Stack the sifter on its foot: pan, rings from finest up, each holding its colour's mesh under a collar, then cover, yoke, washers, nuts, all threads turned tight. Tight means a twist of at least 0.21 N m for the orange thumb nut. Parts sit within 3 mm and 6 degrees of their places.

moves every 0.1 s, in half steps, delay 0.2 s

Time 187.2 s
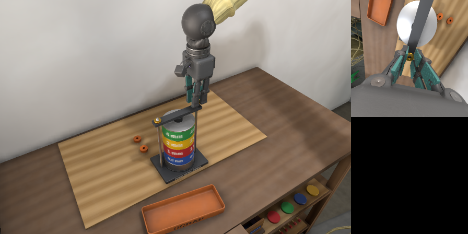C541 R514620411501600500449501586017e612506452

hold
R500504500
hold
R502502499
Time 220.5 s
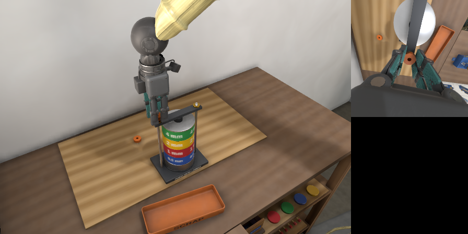C541 R485621394501600500540500409028e581491398

R502500499500474500500
R502500499502430499500
R501500502502398499500
R501502502500390500500
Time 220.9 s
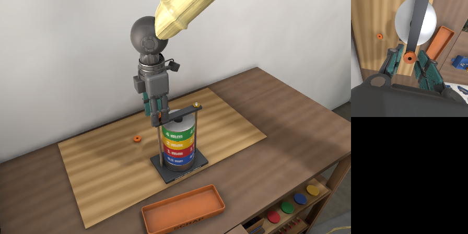C541 R485621394501600500554500416039e582493404

R500502500500390500500
R499500498500390500500
R501500497499390498500e500544582
R500500500499390498500
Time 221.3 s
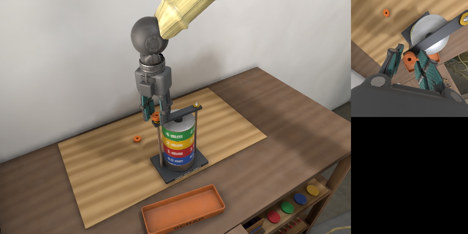C541 R485621394501600501596499472039e583499420

R500500500500390500500
R502500499500390500500
R502500499500390500500
R500500500500390500500
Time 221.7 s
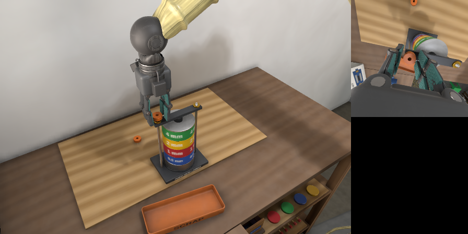C541 R485621394501600501585499553039e583509437

R499500498500388500500e495548547
R501502497499388498500
R502500499499390498500
R500500500500390500500
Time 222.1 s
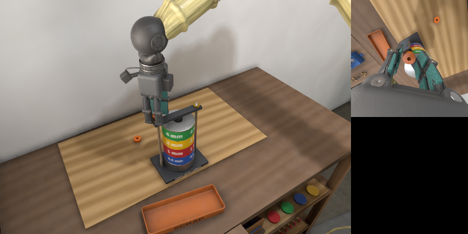C541 R485621394501600501517499599039e582520449

R500500500500390500500
R501500497500392500500
R501500497500394500500
R502500499500396500500
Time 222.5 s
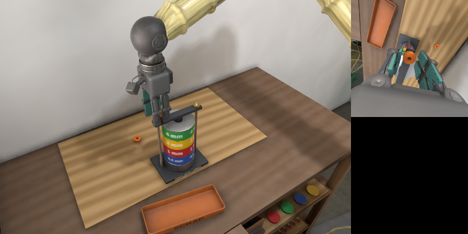C541 R485621394501600501439500579039e581530457

R500502500499396498500
R500500500499394498500
R501500497500394500500
R501500497500394500500
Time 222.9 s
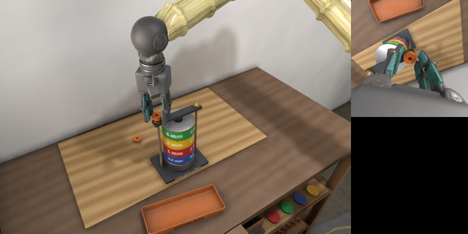C541 R485621394501600501401501512039e580538463

R500500500500394500500
R500500500500396500500
R499500498500396500500
R501500497500394500500
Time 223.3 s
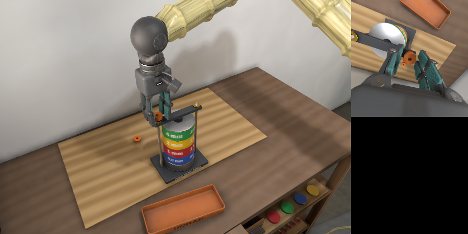C541 R485621394501600501423501437039e579545466

R501500497500394500500
R502500499500394500500
R500500500500398500500
R500500500500430500500
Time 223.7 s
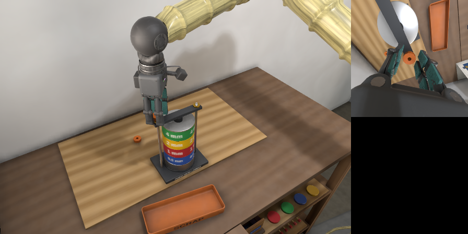C541 R485621394501600501491501400039e578551468

R499500498500472500500
R501500497
hold
R502500499500500500476
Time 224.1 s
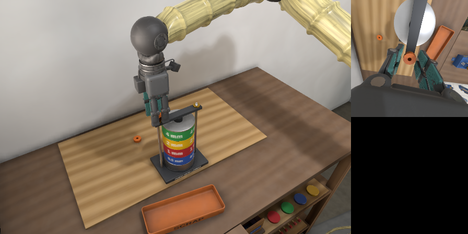C541 R485621394501600500542500409039e577554470

hold
hold
hold
R500498500500504500500
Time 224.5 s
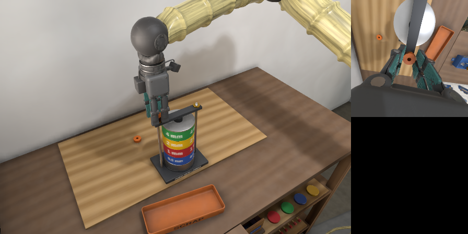C541 R485621394501600500542500409025e577554470

R500498500500536500500
R500498500500578500500
R499498498500600500500
R499498498500606500500
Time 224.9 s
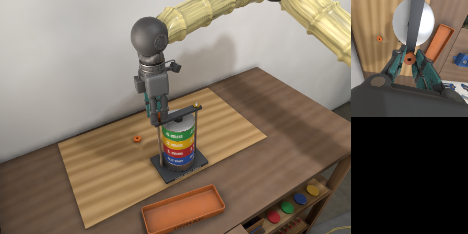C541 R485621394501600500531500405025e577554470

R500498500500606500500
R500498500500606500500
R500498500500606500500
R500498500500606500500
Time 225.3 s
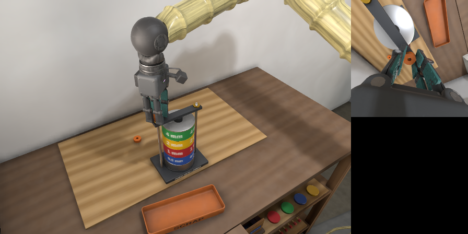C541 R485621394501600500456501410025e578548467

R500498500500606500500
R500498500500606500500
R500498500500606500500
R500498500500604500500
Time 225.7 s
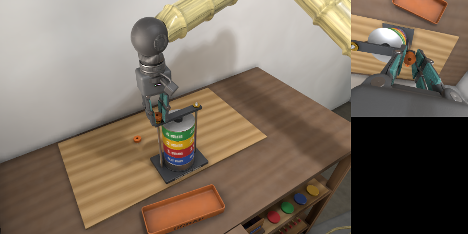C541 R485621394501600500405501469025e579542465

R500498500500604500500
R501496502500606500500
R501496502500606500500
R500496500499606498500
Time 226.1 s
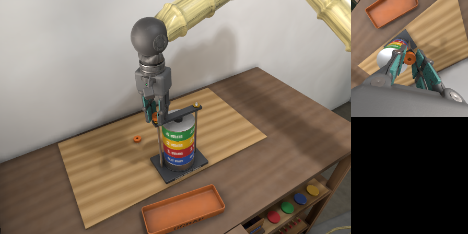C541 R485621394501600500411500545025e580535461

R502496499499606498500
R502496499500606500500
R502496499502606499500
R502496499499606498500e505450453
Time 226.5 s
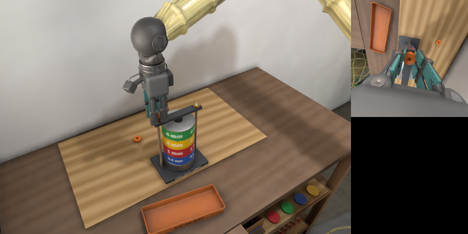C541 R485621394501600500471500596025e581527455

R502496499499604498500
R502496499502604499500
R502496499502606499500
R502496499500606500500
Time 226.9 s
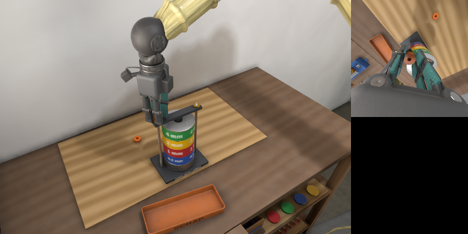C541 R485622394501600500548500588025e582516446

R501496497500606500500
R499496498502606499500
R499494498502604499500
R499494498500604500500e499454416
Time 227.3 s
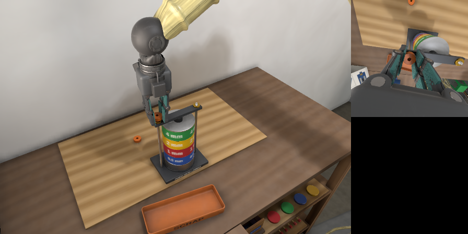C541 R485622394501600500596499527025e583506434

R499494498500606500500
R499494498502606499500
R499494498502604499500
R499494498502602499500
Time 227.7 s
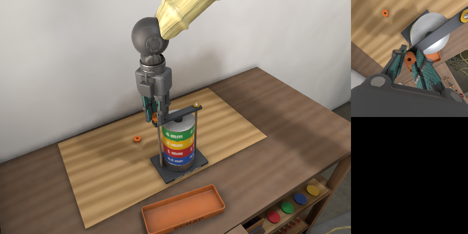C541 R485622394501600500587499450025e583497417

R497494499500570500500
R497494499500528500500
hold
hold
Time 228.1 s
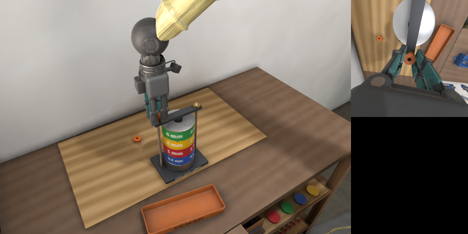C541 R485622394501600500535500406025e581492400

R497494499500498500514
hold
hold
hold
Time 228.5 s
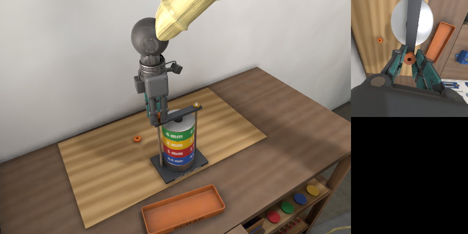C541 R485622394501600500532500405030e581492399

R501500497500482500500
R502500499500440500500
R503500501500404500500
R501502502500390500500
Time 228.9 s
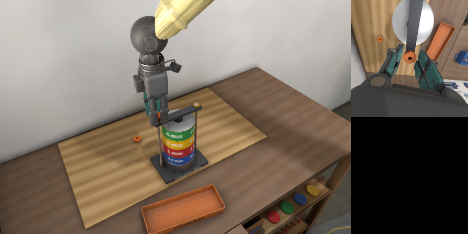C541 R485621394501600500538500407039e581492401

R500502500500388500500e502536585
R499500498500390500500
R501500497500390500500
R500500500500390500500
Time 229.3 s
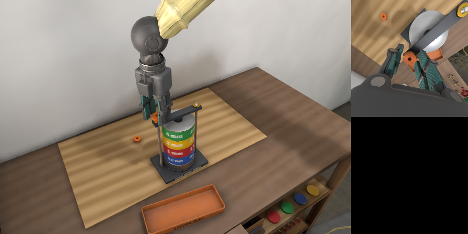C541 R485621394501600500592499460039e583498419

R501500502500390500500
R500500500500390500500
R501500497500390500500
R501500497500388500500
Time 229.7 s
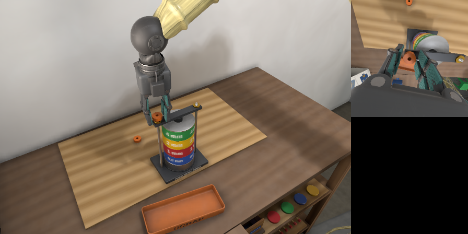C541 R485621394501600500591499541039e583508436

R502500499500388500500e495546547
R500502500500390500500
R501500497500390500500
R501500497500390500500
